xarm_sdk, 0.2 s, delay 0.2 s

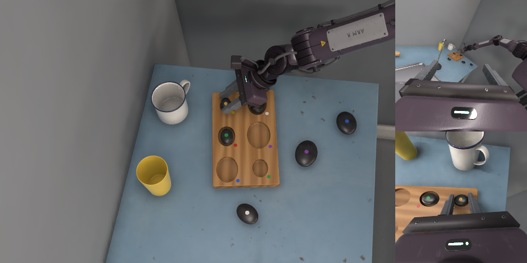R 362 -801 36, 60 -32 -73, -47 -89 0, 33. L 580 46 326, -20 -98 -7, -92 16 35, 110. Camera 676 -238 1196, -16 -42 -89, -82 57 -12
right.set_servo_cartesian([361.9, -800.7, 35.6, -179.8, -42.9, -27.9])
right.set_gripper_position(255)
left.set_servo_cartesian([579.9, 46.1, 326.5, 101.8, -69.2, -22.6])
left.set_gripper_position(850)

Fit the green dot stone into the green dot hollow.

right.set_servo_cartesian([361.3, -800.8, 34.8, -179.9, -43.1, -28.0])
right.set_gripper_position(348)
left.set_servo_cartesian([579.6, 46.2, 326.6, 101.6, -69.3, -22.4])
